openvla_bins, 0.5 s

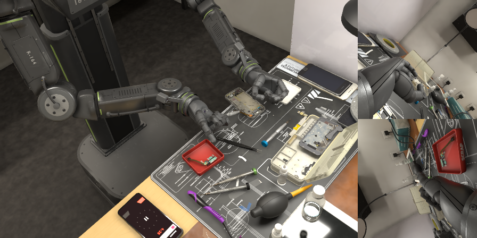R 115 -6 852, 69 -19 -70, 29 96 2, 0, tips 46 84 65, 19 39 47, 4 38 45, -11 35 39, -24 37 53. L 229 -46 909, -19 75 -63, -97 -8 21, 12, tips 14 -22 91, 14 -57 92, 5 -36 62, -9 -34 55, -18 -33 50. Base. Camera 763, -11 -65 -75

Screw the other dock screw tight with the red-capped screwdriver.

129 127 132 128 128 128 0 128 128 128 128 128 128 128 128 128 128 128 128 128 128 128 128 128 128 128 128 128 37 128 128 128 128 128 128 128 128 128 128 128 128 128 128 128 128 128 128
